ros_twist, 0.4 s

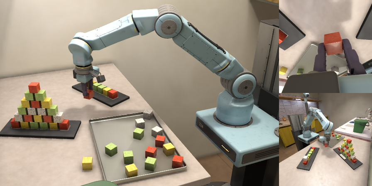R 658 -171 979, 0 0 -100, -73 -68 0, 30. Base. Camera 865 959 1543, -32 -83 -45, -93 36 0

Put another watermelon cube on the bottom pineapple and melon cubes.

twist: {linear: {x: -0.072, y: -0.214, z: 0.018}, angular: {x: 0.00, y: -0.02, z: -0.28}}
gripper: {position: 0.030}
cmd_vel: {linear: {x: 0.000, y: 0.000}, angular: {z: 0.000}}
